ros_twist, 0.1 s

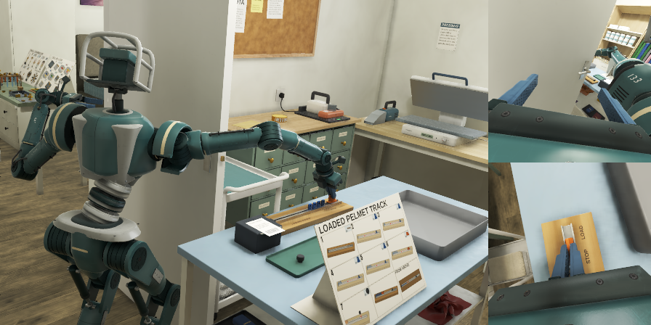R 500 -703 70, 44 -24 -86, -48 -88 0, 4. L 273 268 337, 36 -93 -7, -93 -36 3, 110. Base. Camera -1401 -961 796, 90 31 -31, 35 -93 8

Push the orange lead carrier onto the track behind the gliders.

right_twist: {linear: {x: 0.002, y: -0.002, z: -0.020}, angular: {x: 0.00, y: 0.00, z: 0.00}}
right_gripper: {position: 0.000}
left_twist: {linear: {x: 0.000, y: 0.000, z: 0.000}, angular: {x: 0.00, y: 0.00, z: 0.00}}
left_gripper: {position: 0.110}
cmd_vel: {linear: {x: 0.000, y: 0.000}, angular: {z: 0.00}}
